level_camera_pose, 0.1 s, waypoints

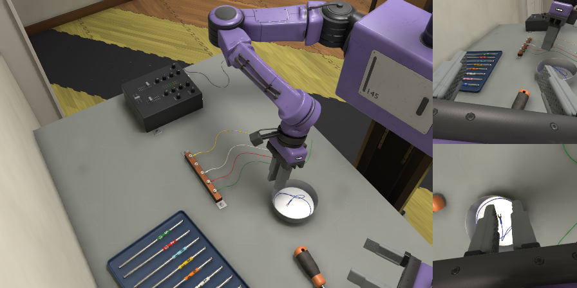R 129 896 578, -18 94 -28, -43 18 89, 20. L 268 797 326, -82 7 56, 55 35 76, 94. Base. Camera 991, -2 79 61, 100 3 0
R532724394482594472457518589020 L567699331418507556555535576094 B500500500

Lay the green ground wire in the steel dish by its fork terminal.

R507729401473594480449504586020 L567699332418507556555535576094 B501500500
